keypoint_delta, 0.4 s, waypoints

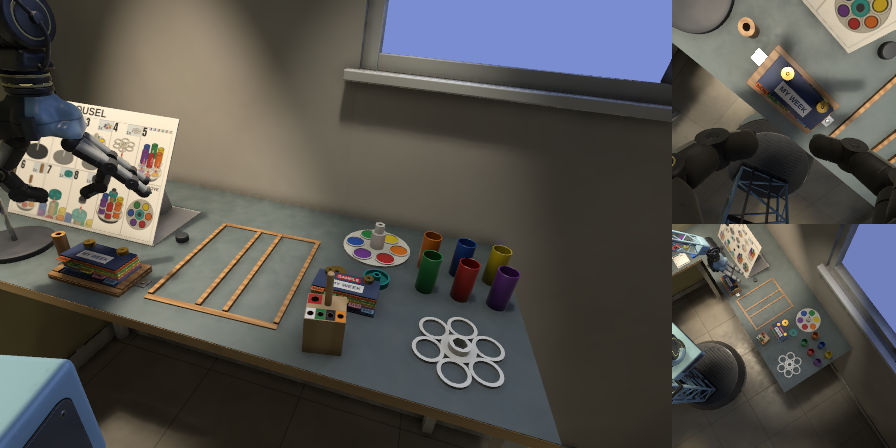R -453 292 554, 0 100 2, 91 -1 42, 44, tips 0 -35 158, 30 123 159, 0 33 160, -30 124 157. Camera 1268, 4 48 88, 100 -9 0

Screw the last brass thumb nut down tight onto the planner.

R501491495497501496506501500t500501500i500502498m500500500r500500500
